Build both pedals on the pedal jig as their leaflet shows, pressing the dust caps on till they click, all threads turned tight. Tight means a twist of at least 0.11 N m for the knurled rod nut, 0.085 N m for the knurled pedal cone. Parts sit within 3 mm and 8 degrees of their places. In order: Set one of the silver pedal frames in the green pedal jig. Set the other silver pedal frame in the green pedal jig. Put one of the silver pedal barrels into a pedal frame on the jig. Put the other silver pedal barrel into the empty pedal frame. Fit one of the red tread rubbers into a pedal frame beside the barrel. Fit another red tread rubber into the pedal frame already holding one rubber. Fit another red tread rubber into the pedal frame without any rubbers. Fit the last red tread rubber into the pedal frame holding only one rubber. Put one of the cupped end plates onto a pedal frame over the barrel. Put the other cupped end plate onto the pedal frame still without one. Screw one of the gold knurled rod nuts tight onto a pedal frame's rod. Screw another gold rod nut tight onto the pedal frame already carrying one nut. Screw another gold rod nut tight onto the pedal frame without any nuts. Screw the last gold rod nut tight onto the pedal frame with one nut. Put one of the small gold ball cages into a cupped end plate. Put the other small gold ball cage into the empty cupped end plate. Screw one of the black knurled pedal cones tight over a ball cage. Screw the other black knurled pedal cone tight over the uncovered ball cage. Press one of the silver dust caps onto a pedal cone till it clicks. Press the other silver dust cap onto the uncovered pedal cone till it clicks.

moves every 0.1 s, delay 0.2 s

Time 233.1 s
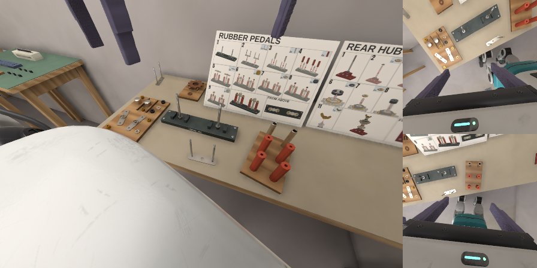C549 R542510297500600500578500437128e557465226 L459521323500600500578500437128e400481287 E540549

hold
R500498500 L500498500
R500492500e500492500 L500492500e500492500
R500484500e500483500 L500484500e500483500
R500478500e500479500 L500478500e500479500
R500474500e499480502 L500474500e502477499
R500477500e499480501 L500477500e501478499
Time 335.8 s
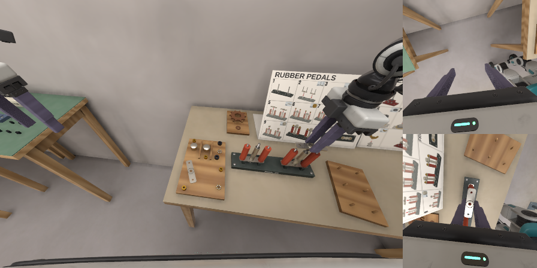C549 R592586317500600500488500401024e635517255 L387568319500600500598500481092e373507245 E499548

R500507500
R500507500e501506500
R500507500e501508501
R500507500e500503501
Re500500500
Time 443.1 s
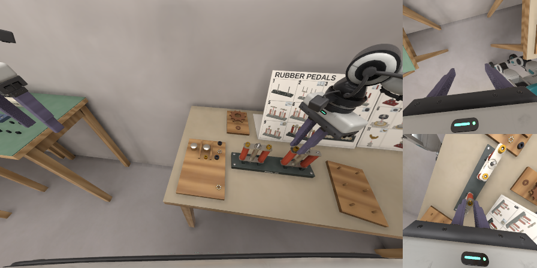C549 R583591318500600500467500594023e633528263 L387568319500600500598500481092e373507245 E499548

R500500500500447500500
R500499500500447500500
R500500500500446500500
R500500500500446500500
R500500500500447500500
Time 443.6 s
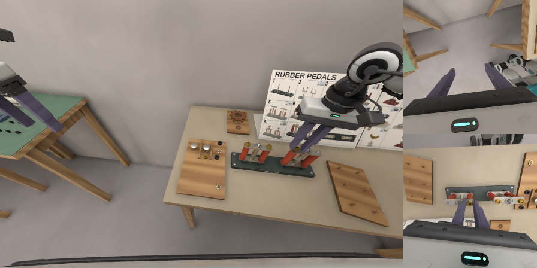C549 R583590318500600500402500520023e633527262 L387567319500600500598500481092e373507245 E499548

R500500500500447500500
R500500500500446500500e499498501
R500500500500446500500
R500500501500447500500
R500501500500447500500
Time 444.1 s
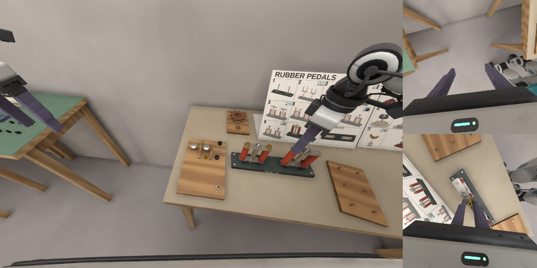C549 R583590318500600500433500426023e633528262 L387568319500600500598500481092e373507245 E499548

R500500500500446500500
R500500500500446500500e499498501
R500500500500446500500
R500500500500447500500
R500500500500447500500
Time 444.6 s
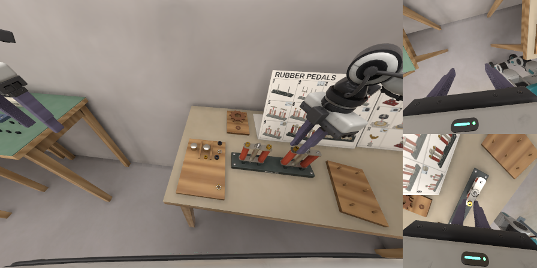C549 R583590319500600500539501408023e633528262 L387568319500600500598500481092e373507245 E499548

R500500500500446500500
R500500500500446500500e499498501
R500500500500447500500
R500500500500447500500
R500500500500447499500
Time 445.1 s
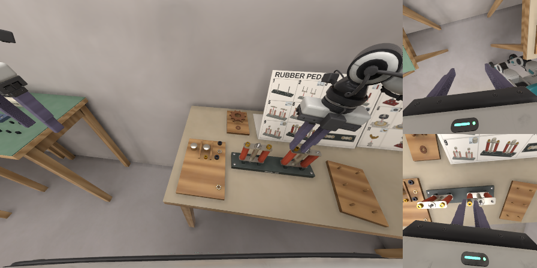C549 R583590319499600500597501476023e633529262 L387568319500600500598500481092e373507245 E499548

R500500500500453499500
R500500500500462500500
R500500500500478500500
R500500500500493500500
hold
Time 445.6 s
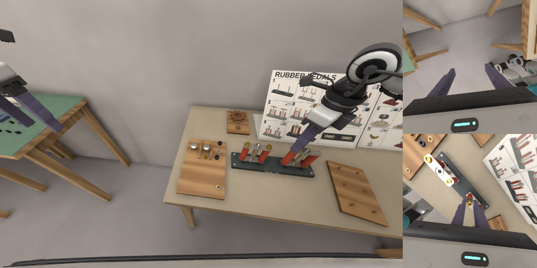C549 R583590319500600500582500557023e633529263 L387568319500600500598500481092e373507245 E499548

hold
R500500500500500500477
hold
hold
hold
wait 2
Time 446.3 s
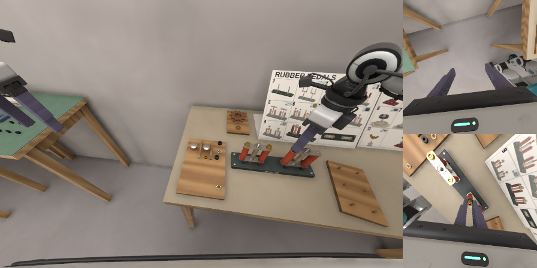C549 R583590319500600500580500560015e633530263 L387568319500600500598500481092e373507245 E499548

R500501500500509500500
R500501500500524500500e500495499
R500502500500538500500
R500503500500548500500
R500503499500552500500
R500503499500554500500
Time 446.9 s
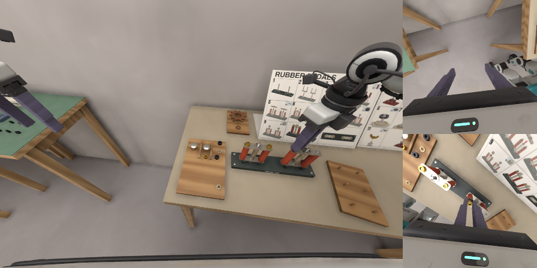C549 R583590319500600500596500529015e633528263 L387567319500600500598500481092e373507245 E499548

R500503500500554501500
R500503500500554501500
R500503500500554501500e500497499
R500503500500554501500
R500503500500554501500
